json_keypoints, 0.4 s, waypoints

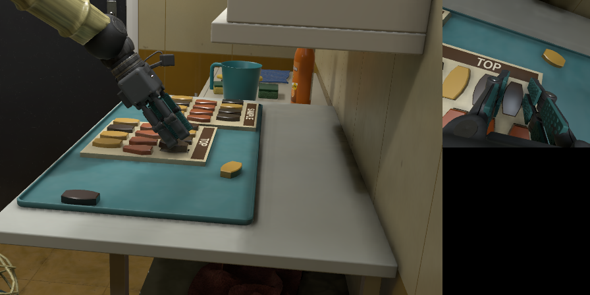R 785 -111 55, 61 10 -78, 15 -99 0, 34. Camera 1108 -1146 390, -20 93 -32, 97 23 5
{"arm": {"points": [711.6, -122.5, 149.1, 781.1, -84.1, 55.2, 789.3, -137.7, 54.9]}}

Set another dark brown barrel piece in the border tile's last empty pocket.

{"arm": {"points": [709.7, -123.2, 141.0, 784.3, -88.6, 50.8, 791.0, -132.7, 50.4]}}
